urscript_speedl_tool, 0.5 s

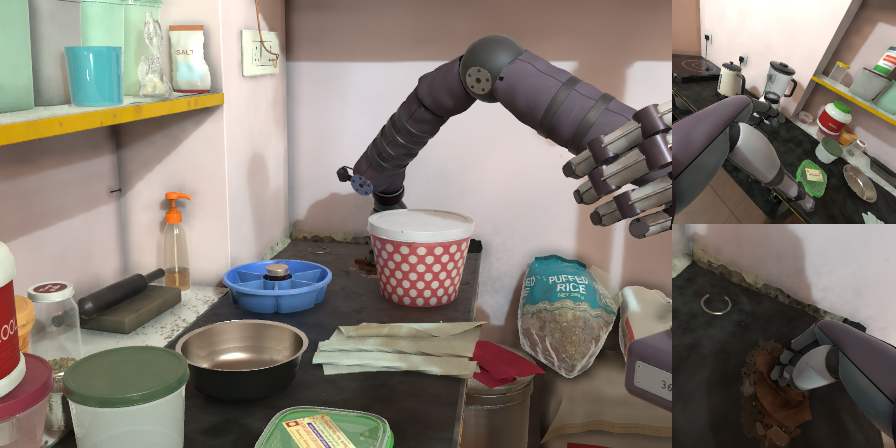R 77 427 1484, -22 97 -9, 39 17 91, 0, tips 16 60 132, 21 38 137, 5 36 136, -11 40 134, -28 45 121. L 205 74 482, -55 54 64, 77 4 63, 114, tips 15 24 137, 21 -109 141, 4 -109 141, -13 -110 136, -28 -111 118. Camera 439, 0 23 97, 100 0 0

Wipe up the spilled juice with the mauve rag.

speedl(in_tool([0.018, -0.035, 0.010, 0.00, 0.00, 0.00]), a=5) # right
rq_move(255) # right
set_thumb([0.000, 0.000, 0.000]) # right
set_index([0.000, 0.000, 0.000]) # right
set_middle([0.000, 0.000, 0.000]) # right
set_ring([0.000, 0.000, 0.000]) # right
set_little([0.000, 0.000, 0.000]) # right
speedl(in_tool([0.000, 0.000, 0.001, 0.00, 0.00, 0.00]), a=5) # left
rq_move(0) # left
set_thumb([0.000, 0.000, 0.000]) # left
set_index([0.000, 0.000, 0.000]) # left
set_middle([0.000, 0.000, 0.000]) # left
set_ring([0.000, 0.000, 0.000]) # left
set_little([0.000, 0.000, 0.000]) # left
